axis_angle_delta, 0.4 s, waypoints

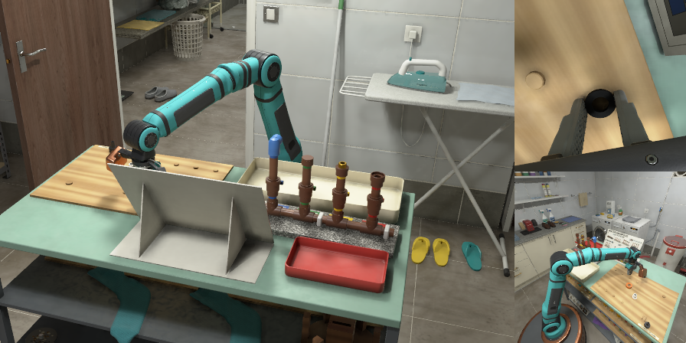R 817 77 882, 0 0 -100, 95 31 0, 31. Base. Camera 1664 1472 1811, -61 -65 -46, -73 68 2

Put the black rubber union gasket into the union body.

position: -0.6 1.7 3.3; rotation: 0.02 -0.14 0.99 3.1; gripper: 0.0
base: 0.0 0.0 0.0
